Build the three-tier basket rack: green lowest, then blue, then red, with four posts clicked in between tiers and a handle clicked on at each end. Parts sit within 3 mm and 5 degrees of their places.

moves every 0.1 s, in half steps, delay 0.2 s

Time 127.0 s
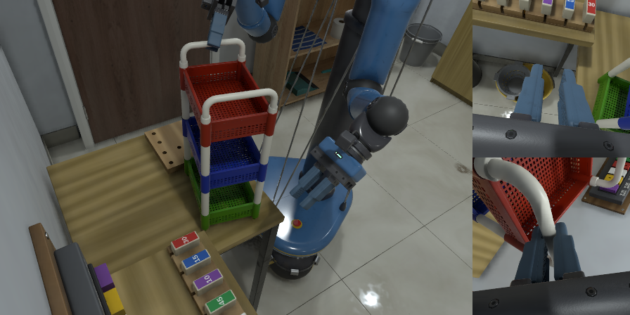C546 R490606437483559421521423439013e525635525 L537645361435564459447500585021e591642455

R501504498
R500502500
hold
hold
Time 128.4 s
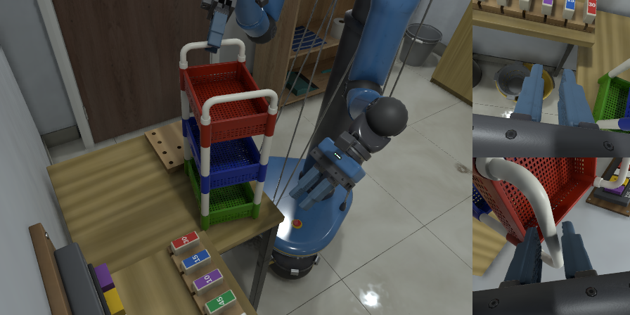C546 R490607437484562423521426436026e524635523 L537645361435564459447500585021e591642455

R497474530
R495480526
R484480527
R473476530
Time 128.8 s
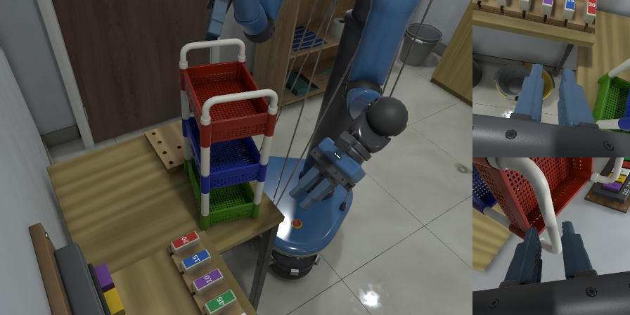C546 R490602443484562423521426436036e522634523 L537645361435564459447500585021e591642455

R468478530
R471482527
R483488516
hold
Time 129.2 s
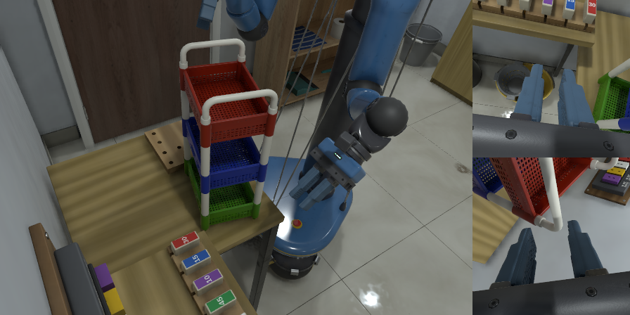C546 R484597449484562423521426436038e516632522 L537645361435564459447500585021e591642455

hold
R502500501
hold
hold
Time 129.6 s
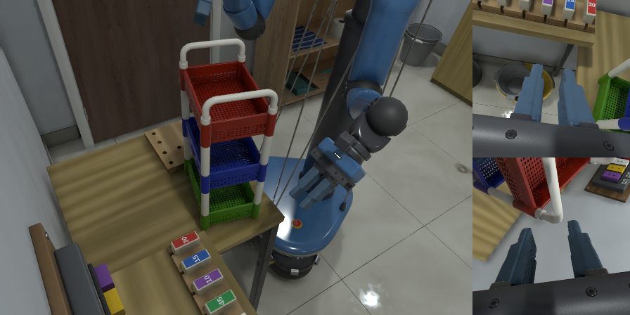C546 R483596450484562423521426436038e516632522 L537645361435564459447500585021e591642455

hold
hold
hold
hold
hold
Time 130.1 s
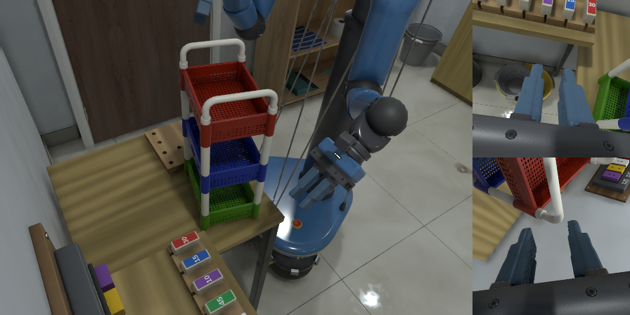C546 R483596450484562423521426436038e516632522 L537645361435564459447500585021e591642455

hold
hold
hold
hold
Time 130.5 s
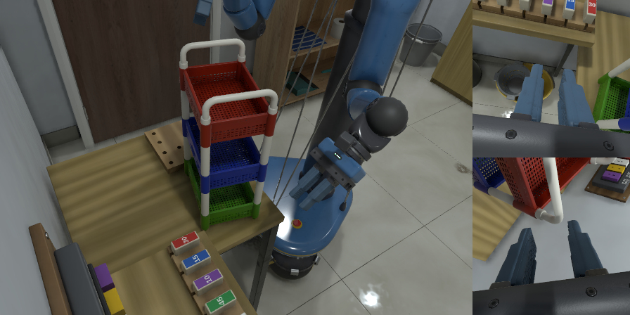C546 R483596450484562423521426436038e516632522 L537645361435564459447500585021e591642455

hold
hold
hold
hold
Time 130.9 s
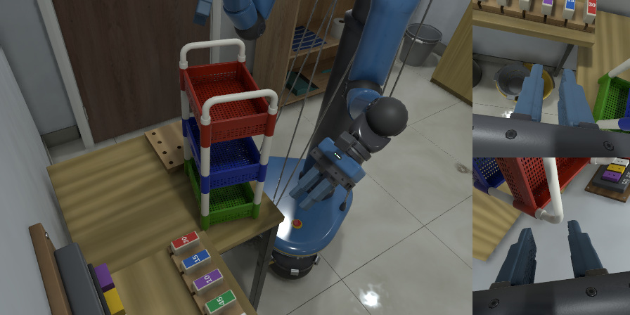C546 R483596450484562423521426436038e516632522 L537645361435564459447500585021e591642455

done
